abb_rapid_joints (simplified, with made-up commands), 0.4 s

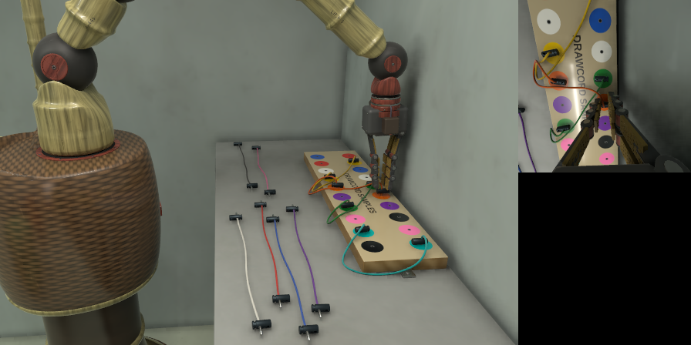R joints 22 37 25 69 0 46 85, 690 -262 63, 5 -2 -100, 96 -29 5, 14. Torso joints 207. Base. Camera 56 -1056 475, 35 86 -37, 93 -37 0
MoveAbsJ [21.8,37.2,25.3,68.5,0.2,45.7,85.1], v10, fine, tool0;
g_MoveTo 13.7;
Set_torso [207.1];
Set_base [0.0,0.0,0.0];

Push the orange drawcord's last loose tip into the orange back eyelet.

MoveAbsJ [21.7,38.2,26.1,68.7,0.4,44.5,85.0], v40, fine, tool0;
